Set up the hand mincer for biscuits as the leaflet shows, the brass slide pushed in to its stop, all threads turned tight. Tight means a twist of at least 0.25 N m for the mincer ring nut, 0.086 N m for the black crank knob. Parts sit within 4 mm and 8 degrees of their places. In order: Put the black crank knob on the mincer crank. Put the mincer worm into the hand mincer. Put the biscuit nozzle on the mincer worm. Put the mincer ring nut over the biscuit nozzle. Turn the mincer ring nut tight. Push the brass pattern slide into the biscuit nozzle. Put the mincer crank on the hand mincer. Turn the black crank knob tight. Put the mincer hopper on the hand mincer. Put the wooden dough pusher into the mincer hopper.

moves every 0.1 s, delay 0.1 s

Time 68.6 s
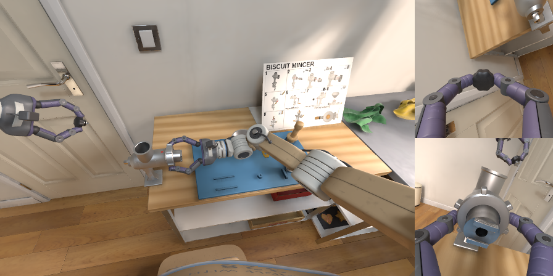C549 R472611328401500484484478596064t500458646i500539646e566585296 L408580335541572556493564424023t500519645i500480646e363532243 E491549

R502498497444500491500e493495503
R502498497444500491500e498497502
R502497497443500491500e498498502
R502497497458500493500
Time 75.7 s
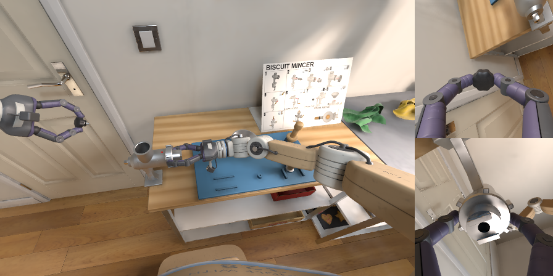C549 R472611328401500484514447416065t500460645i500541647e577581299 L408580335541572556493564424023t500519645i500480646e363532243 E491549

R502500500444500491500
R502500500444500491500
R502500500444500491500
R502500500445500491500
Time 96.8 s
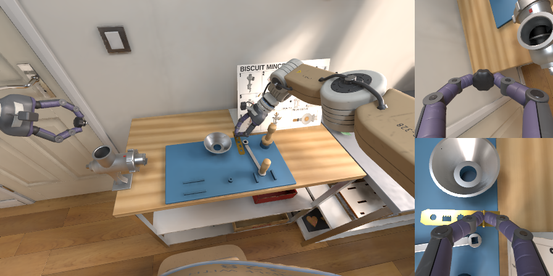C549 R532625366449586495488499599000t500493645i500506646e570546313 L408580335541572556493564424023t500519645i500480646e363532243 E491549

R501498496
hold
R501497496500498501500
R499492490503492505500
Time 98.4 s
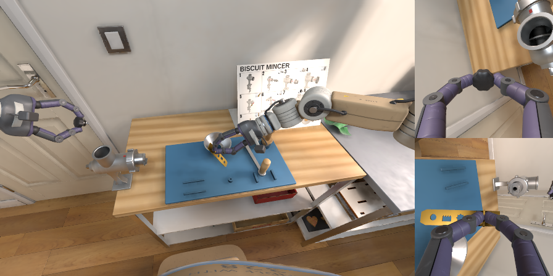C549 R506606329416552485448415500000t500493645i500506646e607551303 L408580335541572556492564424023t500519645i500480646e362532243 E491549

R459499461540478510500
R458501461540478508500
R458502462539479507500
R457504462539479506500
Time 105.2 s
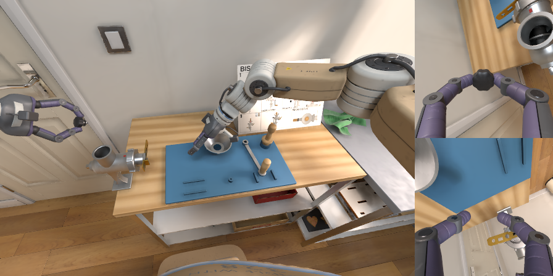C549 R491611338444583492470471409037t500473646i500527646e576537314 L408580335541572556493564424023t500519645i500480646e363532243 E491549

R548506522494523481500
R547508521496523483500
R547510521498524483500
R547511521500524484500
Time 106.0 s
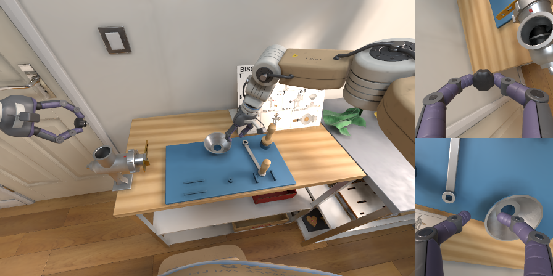C549 R531621358486599508412491454037t500473646i500527646e575534314 L408581335541572556493564423023t500519645i500480646e363533243 E491549

R522507508504513494500
R512503504502507497500
hold
hold
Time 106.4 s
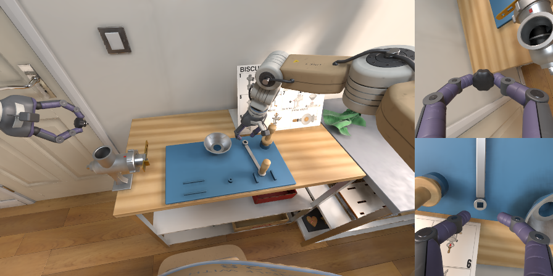C549 R541625362497599514404501473037t500473646i500527646e576536314 L408581335541572556493564424023t500519645i500480646e363533243 E491549

hold
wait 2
R500499500
hold
hold
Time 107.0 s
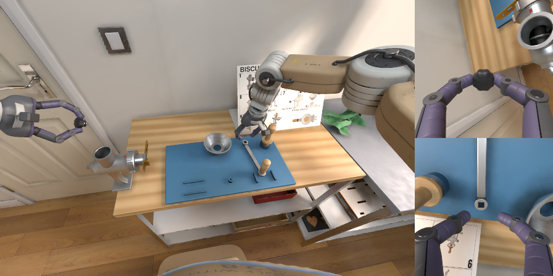C549 R541625362497599514404501472037t500473646i500527646e576536314 L408581335541572556493564424023t500519645i500480646e363533243 E491549

hold
R503506499
R504515500501501500500
R504521500
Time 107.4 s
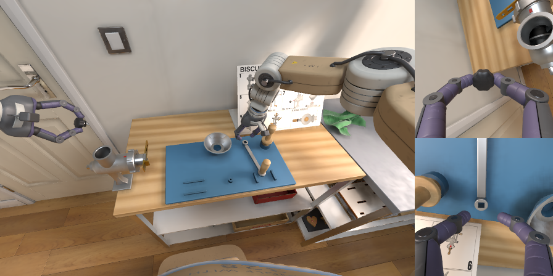C549 R541627363497599514404501473037t500473646i500527646e575537314 L408581335541572556493564424023t500519645i500480646e363533243 E491549

R503521500t500504500i500496500
R502519501500500501500
R501515501t500504500i500496500
R501508500t500504500i500496500
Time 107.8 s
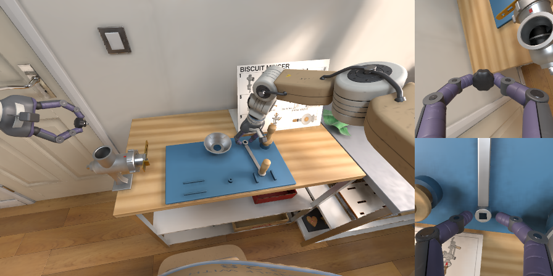C549 R542635364496599514404500473031t500476646i500524646e574542314 L408581335541572556493564423023t500519645i500480646e363533243 E491549

Rt500504500i500496500
Rt500504500i500496500
Rt500504500i500496500
Rt500504500i500496500
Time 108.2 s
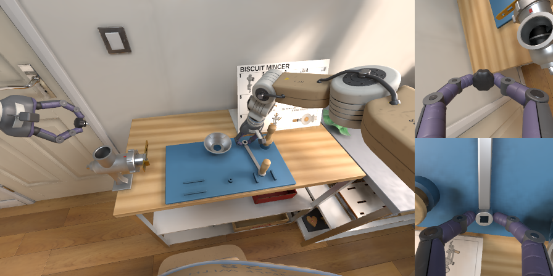C549 R542637364496599514404500473023t500481646i500520646e573544314 L408581335541572556493564424023t500519645i500480646e363533243 E491549

Rt500499500i500499500
Rt500508497i500486495
Rt500518492i500473487
Rt500525488i500465481
R501497498
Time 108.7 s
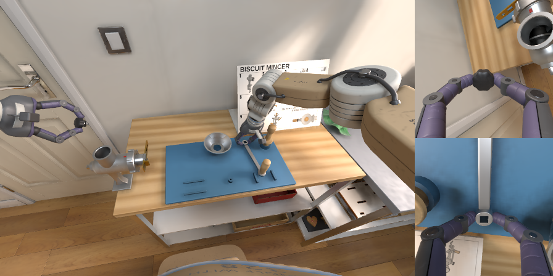C549 R542637364496599514404500473018t500483645i500518646e573544314 L408581335541572556493564423023t500519645i500480646e363533243 E491549

R502487496t500524488i500466482
R503476494
R503468493
R503466492e509478500
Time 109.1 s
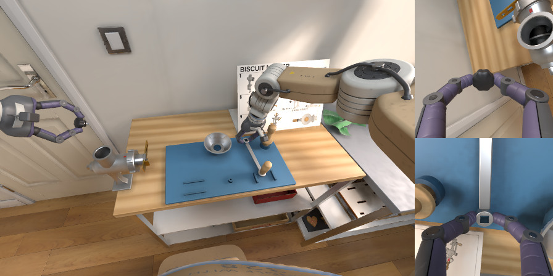C549 R542631363496599514404500473017t500484645i500518646e575541314 L408581335541572556493564424023t500519645i500480646e363533242 E491549

R504466490e509475499
R505467487e509478498
R505468485499500500500e511482497 Le501503504
R506472483e510482496
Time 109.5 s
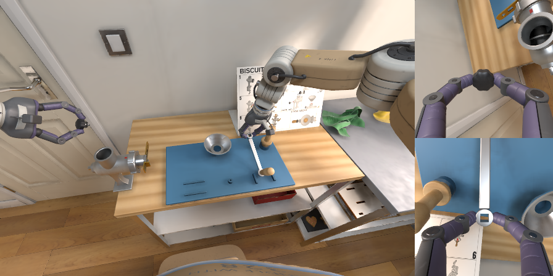C549 R543620359496599515404500473017t500484645i500518646e581534313 L408583335541572556493564424023t500519645i500480646e363534243 E491549

R507474482e510479494 Le500507504
R506473483e507476494
R506476482e506477494
R506480483e507483494
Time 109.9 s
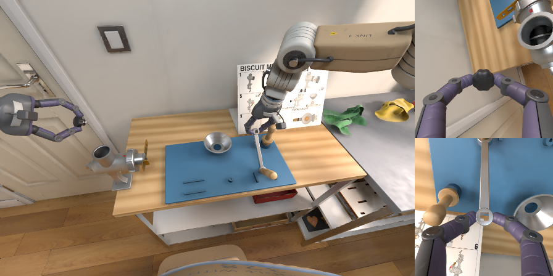C549 R545606352496599515404500473017t500484645i500518646e587522310 L408579335541572556493564424023t500519645i500480646e363532243 E491549

R505480483499500500500e507486494
R505482483e506486494
R505481483e505483493
R505481483499501500500e505485493
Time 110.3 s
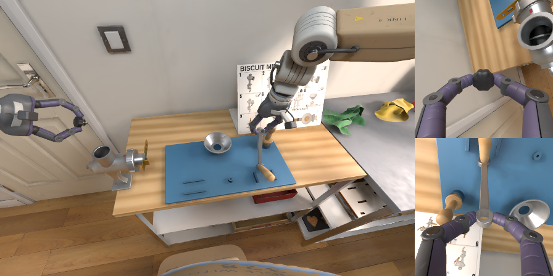C549 R547599346496599514404500473017t500484645i500518646e592515307 L408580335541572556493564424023t500519645i500480646e363532243 E491549

R502481482498505500500e501484493
R497483481498511500500e494483495
R487489481497520500500e483486500
R479493481496528500500e473488503
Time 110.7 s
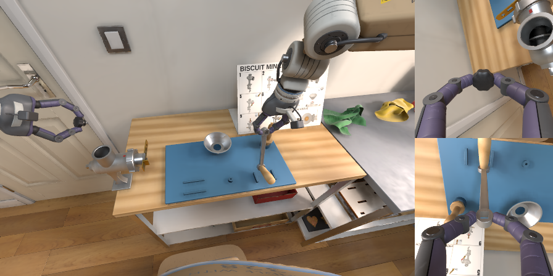C549 R547593339498599513401500484017t500484645i500518646e593508304 L408580335541572556492564424023t500519645i500480646e362532243 E491549

R475496481495533500500e470492504
R475496482494534502500e473496504
R476495482491534504500e479497503
R477495482488535506500e487501503
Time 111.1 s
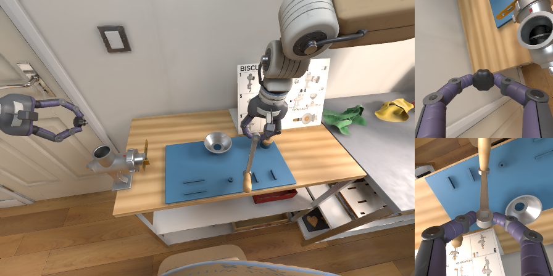C549 R537591331501600506404499529017t500484645i500518646e584504305 L408580335541572556493564423023t500519645i500480646e363532243 E491549

R477496483487535508500e496508505
R477497483486534511500e506515506
R479497483486533515500
R482497483486530518500
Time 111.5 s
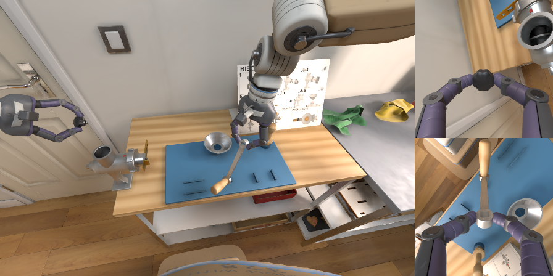C549 R526590324488599490430499571017t500484645i500518646e582506307 L408580335541572556493564424023t500519645i500480646e363532243 E491549

R484497484487529520500
R485498485488527521500
R488498488491521517500
R492498491493515513500
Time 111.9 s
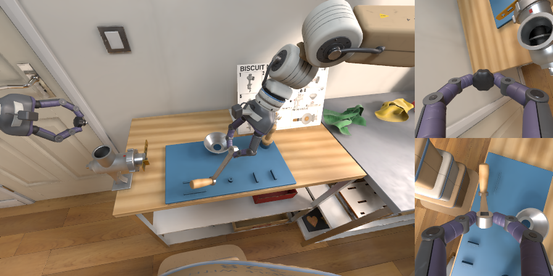C549 R518590318457589484464499593017t500484645i500518646e596518306 L408580335541572556492564424023t500519645i500480646e362532243 E491549

R496498495496508508500
hold
hold
hold
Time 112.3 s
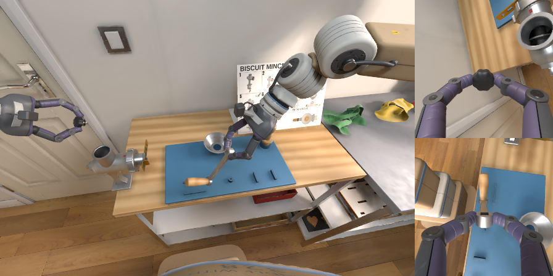C549 R516589316448584485473501596017t500484645i500518646e603523305 L408580335541572556493564424023t500519645i500480646e362532243 E491549

R499498497504494496500
R498498496509487491500
R496497494513480486500
R494498493515475482500
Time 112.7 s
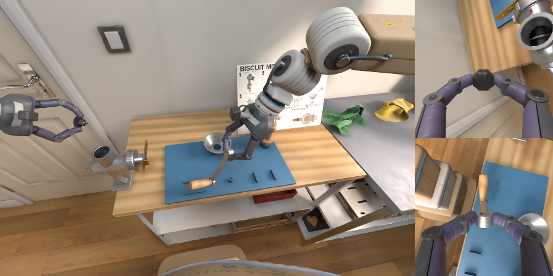C549 R515589316457589486462496592017t500484645i500518646e599520306 L408580335541572556492564423023t500519645i500480646e362532243 E491549

R494499492514471481500
R494500492512470482500
R495501494506475488500
R497502496500481494500
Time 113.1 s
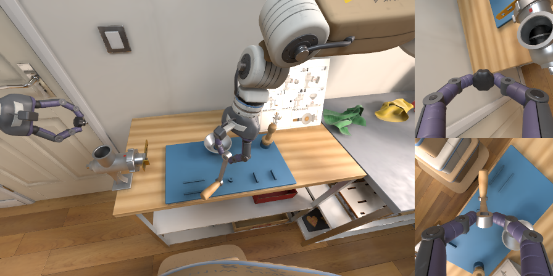C549 R514590313486599492427495569017t500484645i500518646e579509308 L408580335541572556493564424023t500519645i500480646e363532243 E491549

R500501498497489498500
R501500498
hold
hold
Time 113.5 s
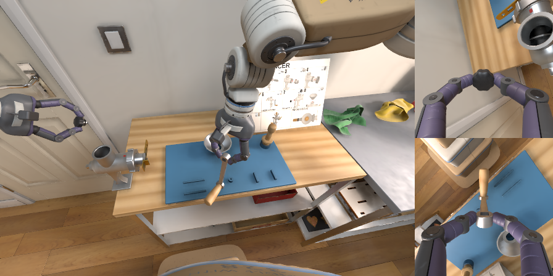C549 R513591312490599488419499558017t500484645i500518646e572508308 L408580335541572556492564423023t500519645i500480646e363532243 E491549

R501497499 L501498499
R501493499e499505504 L501493499e501504505
R501485499e499509508 L502484499e502505507
R502479499e498508509 L502478499e503501508
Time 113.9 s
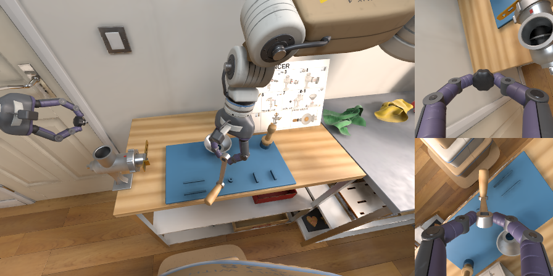C549 R513591313490599488419499558017t500484645i500518646e572510309 L408579335541572556493564424023t500519645i500480646e363534243 E491549

R502476499e497497505 L501476499e504497508
R502479499e496488502 L501479499e505498508
R501487498 L501487499e505504507
R501495498 Le504507506
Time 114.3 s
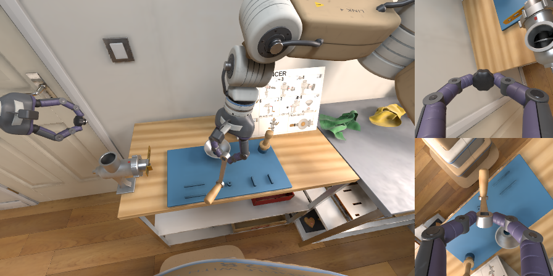C549 R513591313490599488419499558017t500484645i500518646e572518312 L408580335541572556493564424023t500519645i500480646e364543246 E491549

hold
hold
hold
hold
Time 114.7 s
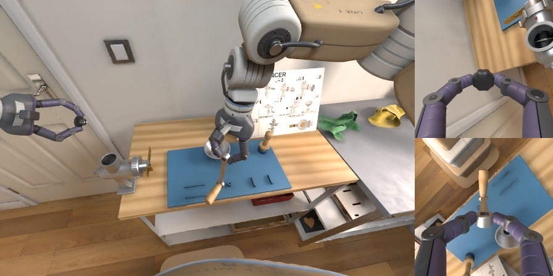C549 R513591313490599488419499558017t500484645i500518646e572518312 L408580335541572556493564423023t500519645i500480646e365545247 E491549

B500502500
B500509500
B500520500
L499499498 B500531500
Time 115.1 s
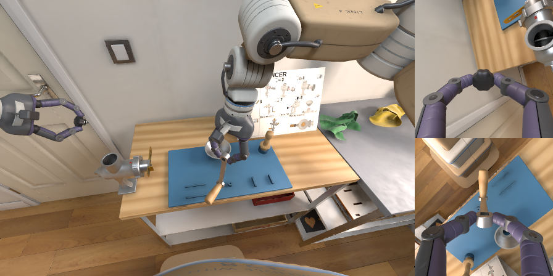C549 R512591313490599488419498558017t500484645i500518646e571518312 L408580335541572556492564423023t500519645i500480646e364545247 E491549

B500540500
B501548500
B501555500
B500562501
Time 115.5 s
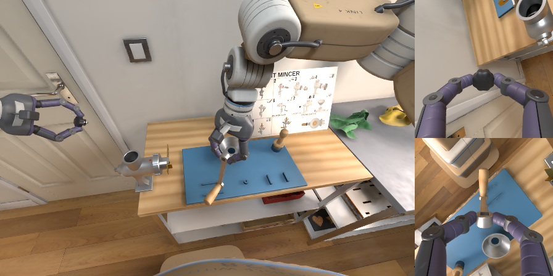C549 R512591313490599488419499558017t500484645i500518646e574518312 L408580335541572556492564423023t500519645i500480646e367545248 E491549

B500565501
B500567500
B501568500
B500567500
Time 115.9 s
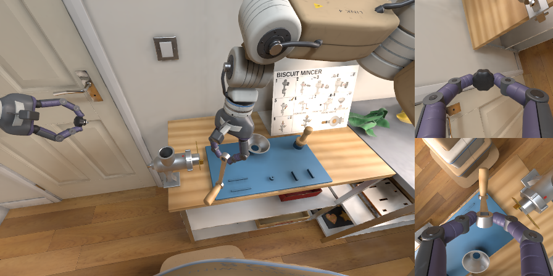C549 R513591313490599488419499558017t500484645i500518646e575518313 L408580335541572556493564424023t500519645i500480646e368545248 E491549

R503499500500500500500 B500566501
B500561501
R501498498 B501553501
B501546500
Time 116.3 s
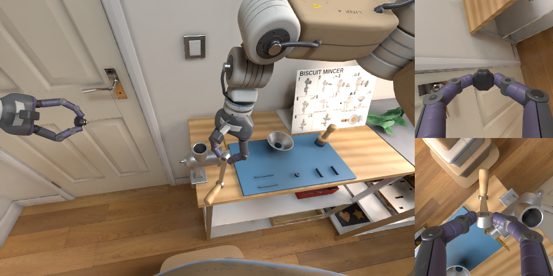C549 R513591313491599488419499558017t500484645i500518646e575518312 L408580335541572556493564424023t500519645i500480646e368545248 E491549

B500538500
B500527500
B500517500
hold
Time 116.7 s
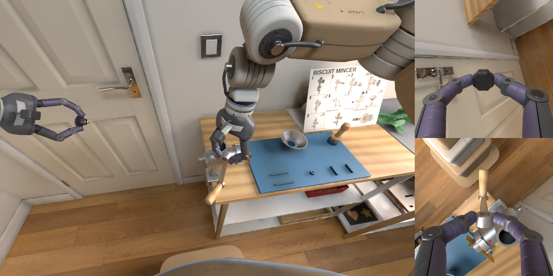C549 R514591313490599488419499558017t500484645i500518646e574518312 L409580335541572556493564424023t500519645i500480646e367545248 E491549

hold
hold
hold
hold
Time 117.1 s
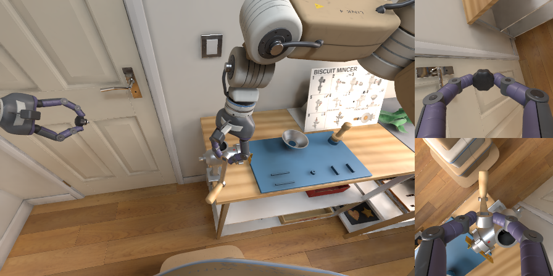C549 R513591313490599488419499558017t500484645i500518646e571518312 L408580335541572556492564423023t500519645i500480646e364545247 E491549

E496500
L502498499 E477500
E449500
E427500
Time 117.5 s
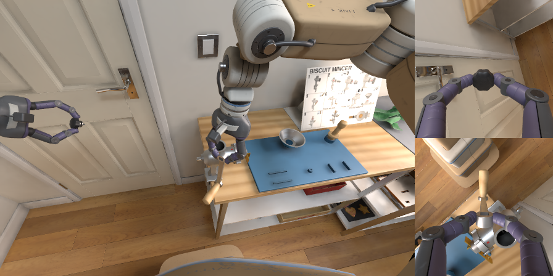C549 R509591314491599488416499555017t500484645i500518646e568517315 L404580331539572558496564423023t500519645i500480646e364545242 E488549

E424500
E445500
hold
hold
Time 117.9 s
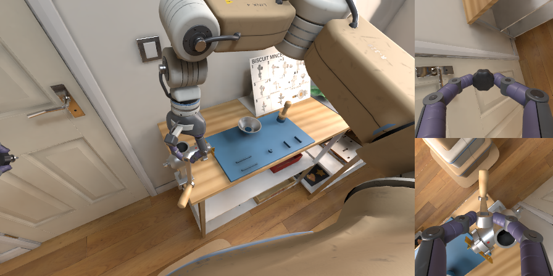C549 R485591313494599486404499530017t500484645i500518646e541518330 L379580301521572566517564425023t500519645i500480646e366545203 E472549

hold
hold
hold
hold
R498503498498504501500e499501500
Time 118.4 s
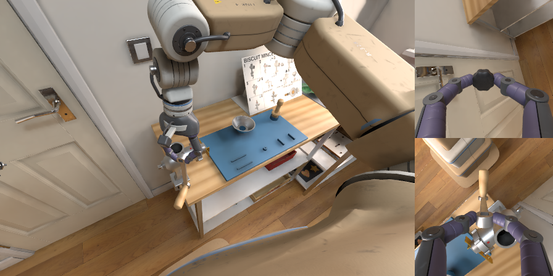C549 R483591312495599486404499527017t500484645i500518646e539518331 L378580298520572567519564426023t500519645i500480646e367545200 E471549

R494509496495509501500e498502500
R488515494493513501500e495503499
R484519493492516501500e492508499
R479521492493518501500e487514498
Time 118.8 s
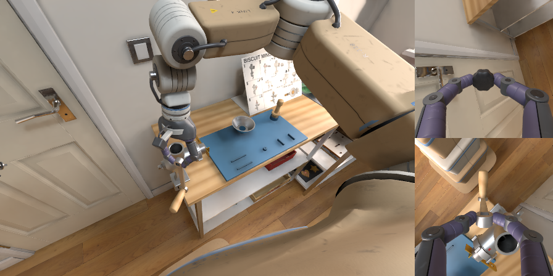C549 R480595311493598481407500538017t500484645i500518646e538518331 L378580298520572567519564426023t500519645i500480646e367545200 E471549

R475524491495519500500e480520496
R471525489499519498500e471520491
R466527487502519497500e463519485
R462526487507516496500
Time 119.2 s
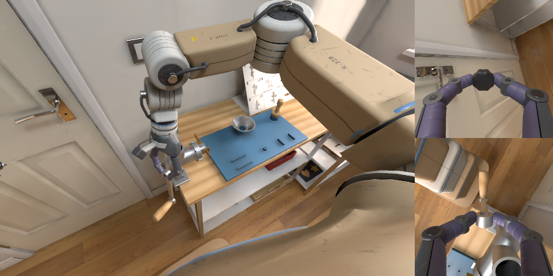C549 R470605307488597477420505560017t500484645i500518646e530525329 L378580298520572567519564426023t500519645i500480646e367545200 E471549

R462523489511514496500
R469518498510514497500
R479514509506515499500
R491509523502515500500
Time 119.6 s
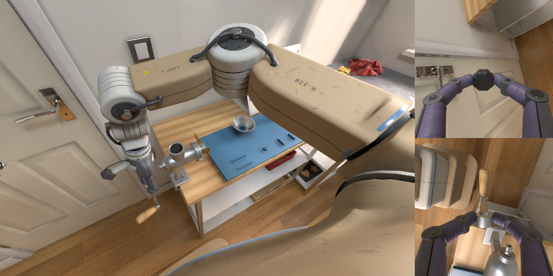C549 R455616304491599490436502577017t500484645i500518646e512530318 L378580298520572567519564426023t500519645i500480646e367545200 E471549

R500506532501514500500
R505502531502510500500
R506500525504505499500
R505498514503502499500
